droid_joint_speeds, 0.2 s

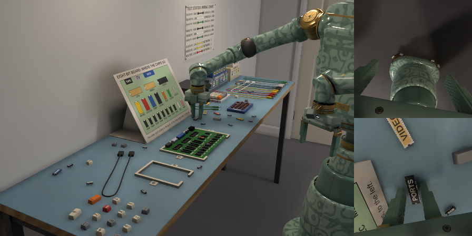R joints 47 61 -55 66 -131 86 -56, 458 -527 17, 0 0 -100, -53 85 0, 25. L joints 86 29 -104 110 100 -90 110, 399 96 95, 1 0 -100, -1 -100 0, 110. Torso joints 344. Base. Camera 1337 757 574, -48 -81 -34, -86 51 0

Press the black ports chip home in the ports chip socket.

[0.00, -0.01, 0.00, -0.01, 0.00, -0.01, 0.00, 0.77, 0.00, 0.00, 0.00, 0.00, 0.00, 0.00, 0.00, 0.00, 0.000, 0.000, 0.000, 0.00]
